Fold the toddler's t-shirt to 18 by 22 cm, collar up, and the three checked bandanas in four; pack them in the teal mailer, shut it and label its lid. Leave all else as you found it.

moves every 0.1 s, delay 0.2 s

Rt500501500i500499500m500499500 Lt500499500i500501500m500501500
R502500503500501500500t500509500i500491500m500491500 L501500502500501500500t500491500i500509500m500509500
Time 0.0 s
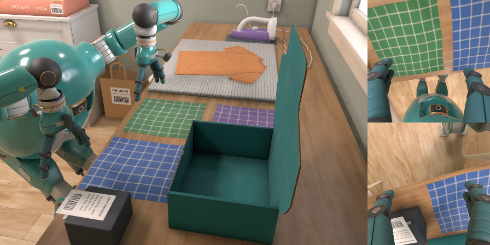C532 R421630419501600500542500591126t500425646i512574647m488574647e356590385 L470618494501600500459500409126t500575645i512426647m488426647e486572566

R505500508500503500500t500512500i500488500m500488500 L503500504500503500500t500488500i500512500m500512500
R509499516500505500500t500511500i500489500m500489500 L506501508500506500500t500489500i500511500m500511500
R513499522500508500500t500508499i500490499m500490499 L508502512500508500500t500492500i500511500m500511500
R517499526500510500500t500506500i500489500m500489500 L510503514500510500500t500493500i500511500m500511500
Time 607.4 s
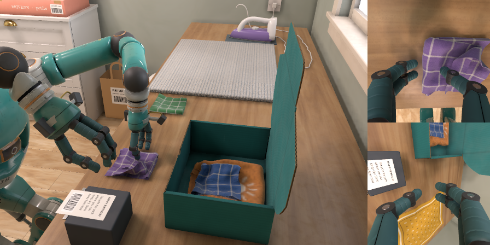C532 R458597373563577486575436484024t500479645i512520647m488520647e380582325 L465652451499600497477497403040t500530645i512472646m488472646e446592525

Lm500500501
hold
Li500500501
Lt500497501i500503501m500503501
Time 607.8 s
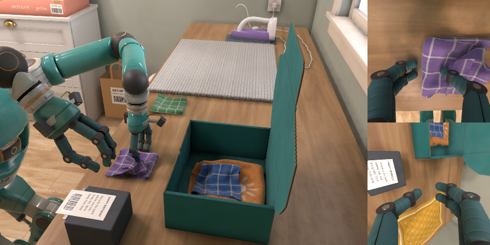C532 R458597373563577486575436484024t500479645i512520647m488520647e380582325 L465653451500600498477498403041t500530645i512472646m488472646e446592525

L500504499t500496500i500504500m500504500
L500504497t500495500i500505500m500505500
L499504496t500495500i500505500m500505500
L499504496t500495500
L499504496t500495500i500504500m500505500
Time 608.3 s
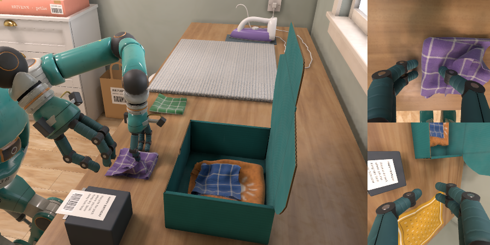C532 R458597373563577486575436484024t500479645i512520647m488520647e380582325 L465653450500600498477498403035t500526645i512474646m488474646e447592524

L499504496t500495500i500504500
L499503496498500501500t500495500i500504500m500504500
L499503496t500495500i500504500m500504500
L499503496t500495500i500504500m500504500
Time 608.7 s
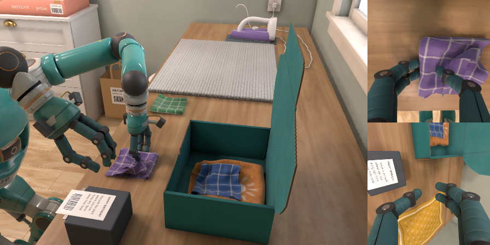C532 R458597373563577486575436484024t500479645i512520647m488520647e380582325 L465653449500600497477497403025t500520645i512477646m488477646e447592523

L499504496498500500500t500495500m500504500
L499503496t500495500i500504500m500504500
L499503497498500501500t500495500m500504501
L499504497498500501500t500495500i500504501
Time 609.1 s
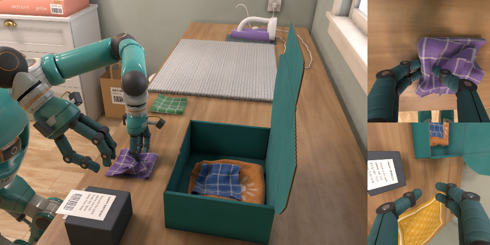C532 R458597373563577486575436484024t500479645i512520647m488520647e380582325 L464653448500600495477495403017t500514646i512479646m488480646e447592523

L499504498t500495500i500504501m500504501
L499504498t500495500i500505500m500505500
Lt500494500i500506500m500506500
L500504498499500501500t500494500i500506500m500506500
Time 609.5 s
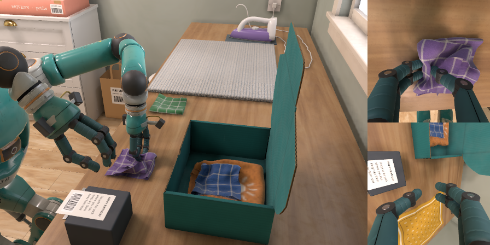C532 R458597373563577486575436484024t500479645i512520647m488520647e380582325 L464653447499600494477494403009t500509646i512482647m488483647e447592523

L500504499t500494500i500505500
Lt500498499i500506499m500506499
Li500507499m500507499
Li500507499m500507499
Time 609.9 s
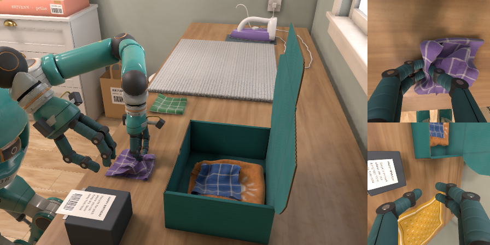C532 R458597373563577486575436484024t500479645i512520647m488520647e380582325 L464652447499600493477493403003t500506647i512485647m488486647e447593523

Li500507499m500507499
Li500507499m500507499
Li500507499m500507499
Li500507499m500507499
Li500503499m500508499
Lt500492496i500506497m500507497
L500503499498500501500t500480489i500516493m500515492
L500500499497500501500t500470481i500524488m500523487
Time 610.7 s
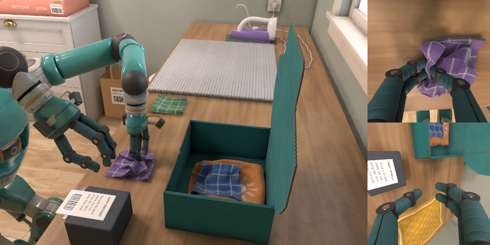C532 R458597373563577486575436484024t500479645i512520647m488520647e380582325 L464652447499600493477493403001t500508647i512489648m488492648e447593523

L500494500495500501500t500468479i500526487m500526486
L500489501492500501500
L500487502491500502500i500525487
L501486501491500503500
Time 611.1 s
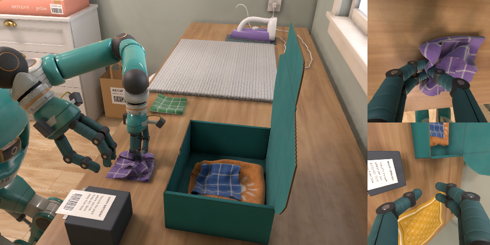C532 R458597373563577486575436484024t500479645i512520647m488520647e380582325 L464651446497599487477487403000t500505645i512491647m488493647e446593527

L501486500490500503500
L501487500490500502500e494499515
L500488500490500502500e494499514
L499489499491500502500
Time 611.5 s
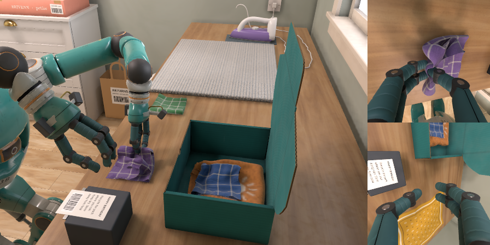C532 R458597373563577486575436484024t500479645i512520647m488520647e380581325 L464645446494596473478472406000t500505645i512491647m488493647e444593534

L500492499493500502500
L500494500495500501500
L500496500
hold
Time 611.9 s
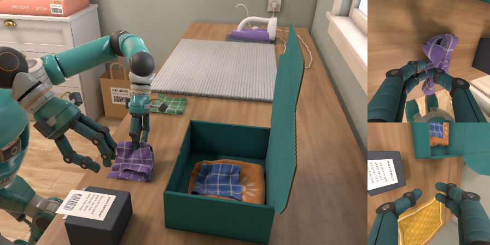C532 R458597373563577486575436484024t500479645i512520647m488520647e380582325 L464641446491592462479461410000t500505645i512491647m488493647e442594538

hold
hold
hold
L500498500499500500500
L500496501
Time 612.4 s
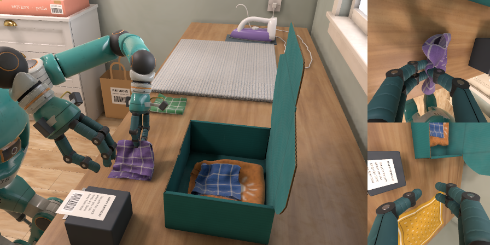C532 R458597373563577486575436484024t500479645i512520647m488520647e380582325 L464640446491592461479460411000t500505645i512491647m488493647e442594538

L501494502498500501500
L501491502498499501500
L501490502498499501500
L501490502498499500500
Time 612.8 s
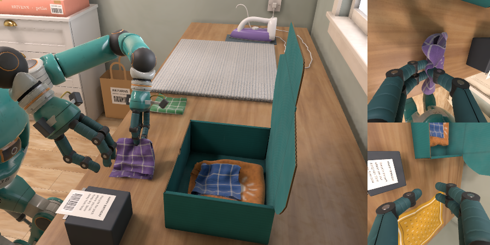C532 R458597373563577486575436484024t500479645i512520647m488520647e380582325 L464637446490591459480458412000t500505645i512491647m488493647e441593539

L501492501498499500500
L501494501
hold
L500499500
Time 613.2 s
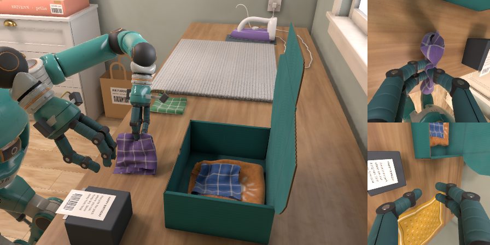C532 R458597373563577486575436484024t500479645i512520647m488520647e380582325 L465634447491589456481455413000t500505645i512491647m488493647e441593541

hold
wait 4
L500496500499500500500
L500492500
L500486500498500501500
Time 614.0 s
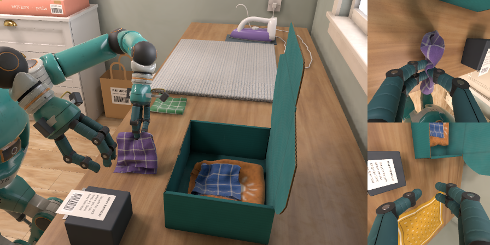C532 R458597373563577486575436484024t500479645i512520647m488520647e380582325 L465633447491589456481455413000t500505645i512491647m488493647e441593541

L500482499498500501500
L501480499498500500500
L500479498498500500500
L500479497498500501500
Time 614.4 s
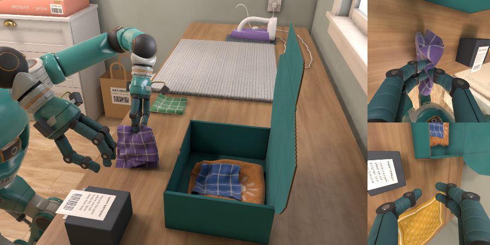C532 R458597373563577486575436484024t500479645i512520647m488520647e380582325 L465626446490588453482452414000t500505645i512491647m488493647e440591540

L500479495498500501500e499489495
L500479493498499500500e500490494
L499478491498499500500e500492494
L499480491498499501500
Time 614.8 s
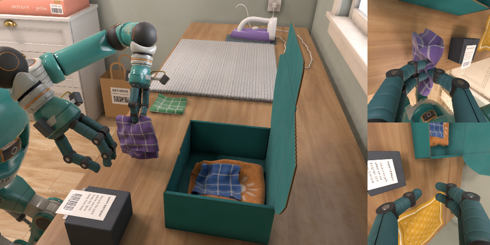C532 R458597373563577486575436484024t500479645i512520647m488520647e380581325 L465616444490586451482450415000t500505645i512491647m488493647e440587538

L500480490498500501500
L500481489497500500500
L499482489
L499482488498500500500
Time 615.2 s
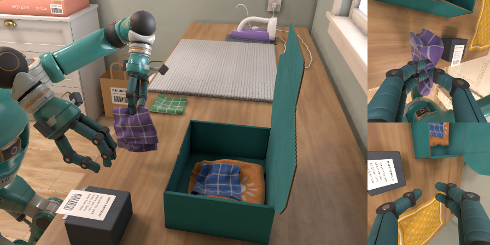C532 R458597373563577486575436484024t500479645i512520647m488520647e380582325 L465608440490585448483447417000t500505645i512491647m488493647e441584534

L500482487498500501500
L500484486498500501500
L499486487498500500500
L499489490498500500500
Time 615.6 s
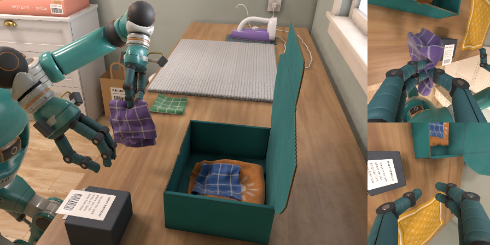C532 R458597373563577486575436484024t500479645i512520647m488520647e380582325 L465600434489583445484444419000t500505645i512491647m488493647e442582528

L500493493
L500497496
hold
hold
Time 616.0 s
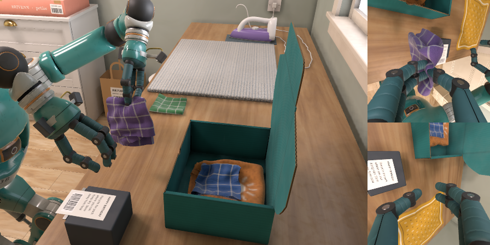C532 R458597373563577486575436484024t500479645i512520647m488520647e380582325 L464597431489582444484443419000t500505645i512491647m488493647e442580525

hold
hold
hold
hold
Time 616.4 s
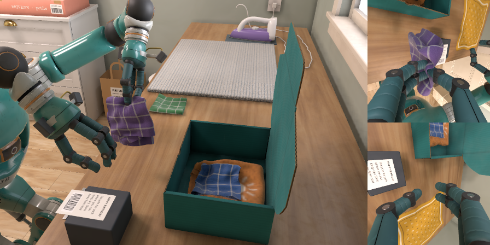C532 R458597373563577486575436484024t500479645i512520647m488520647e380582325 L464597431489582444484443419000t500505645i512491647m488493647e442580525

L499500500 B501500500
L498500500 B502500500
L497500501 B504500500
L495500502 B506500500
L493500502 B508500500
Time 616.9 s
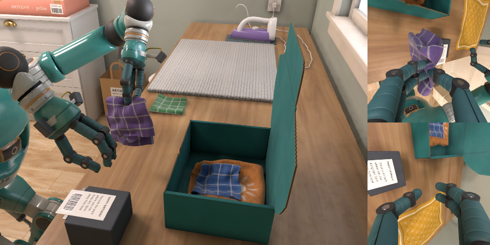C532 R459597373563577486575436484024t500479645i512520647m488520647e381582325 L464597431489582444484443419000t500505645i512491647m488493647e443580526

L491500502 B509500500
L489500502 B510500500
L488500502 B512500500
L488500503 B513500499
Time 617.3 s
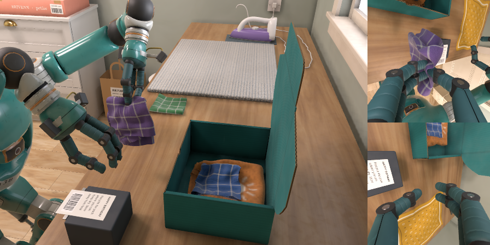C532 R462597372563577486575436484024t500479645i512520647m488520647e385582324 L464597431489582444484443419000t500505645i512491647m488493647e446580527

L487501503 B514500499
L485500503 B515500500
L485500504e495497509 B516500500
L485500504e495497509 B516500500
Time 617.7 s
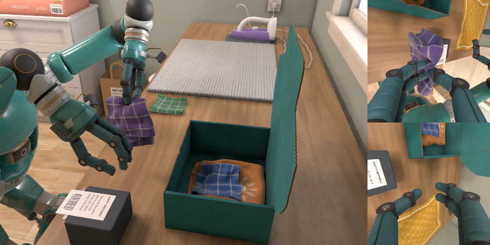C532 R468597370563577486575436484024t500479645i512520647m488520647e390582323 L464597430489582444484443420000t500505645i512491647m488493647e451580529

L484500503e495497509 B516500500
L484500504 B516500500
L484500504 B516500499
L485500503 B516500499
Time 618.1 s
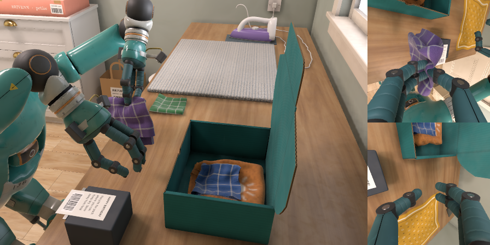C532 R474597369563577486575436484024t500479645i512520647m488520647e397581321 L464596430489582444484443420000t500505645i512491647m488493647e456579531

L485500503 B515500500
L486500504 B514500500
L487500504 B513500500
L488499503 B512500500
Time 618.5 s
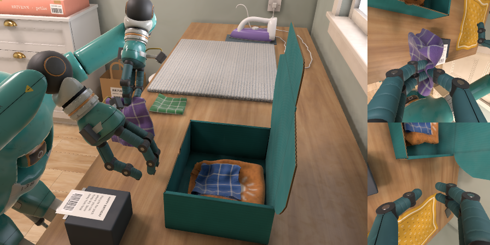C532 R481597367563577486575436484024t500479645i512520647m488520647e404581319 L464597430489582444484443420000t500505645i512491647m488493647e461578532

L489500502 B511500500
L490500502 B509500499
L493500502 B508500499
L494500501 B506500500
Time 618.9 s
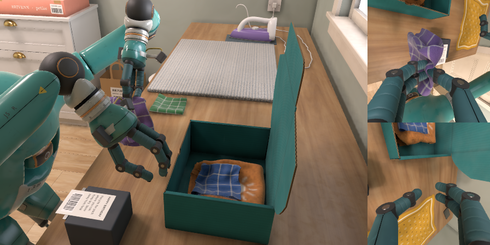C532 R486597366563577486575436484024t500479645i512520647m488520647e408581318 L464597430488582444484443420000t500505645i512491647m488493647e464578532

L496500501 B505500500
hold
L499500500
L499500500
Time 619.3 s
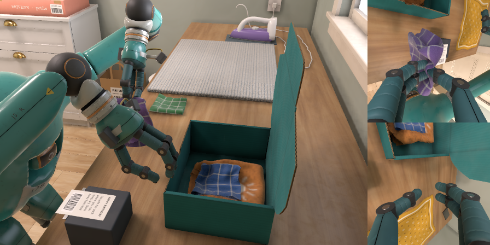C532 R488597365563577486575436483024t500479645i512520647m488520647e410581318 L464597430488582444484443420000t500505645i512491647m488493647e466578532

hold
hold
hold
hold
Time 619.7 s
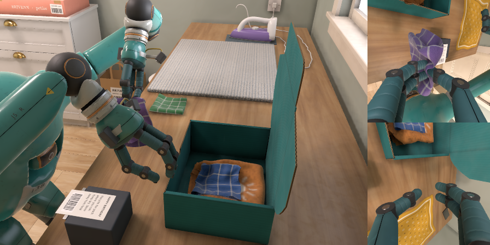C532 R488597365563577486575436483024t500479645i512520647m488520647e410581318 L464597430488582444484443420000t500505645i512491647m488493647e466578532

hold
hold
L503498498
L507496495
L512493491
